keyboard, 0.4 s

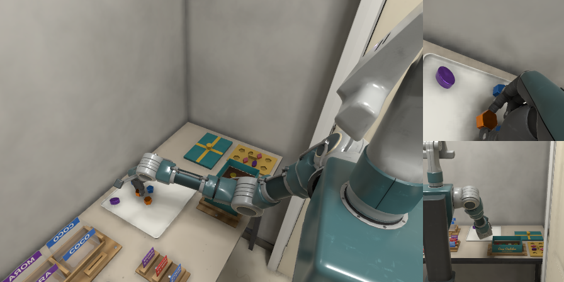R -247 785 668, 0 100 0, -63 0 78, 12, tips 15 26 124, 15 63 125, 7 44 69, -10 40 61, -21 39 55. Base. Camera 1628, 2 63 78, 100 -4 0

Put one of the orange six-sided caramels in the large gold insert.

> d71 r22 w43 e7 x12 middle 0 0 -2 ring 0 1 -1 little 0 1 0
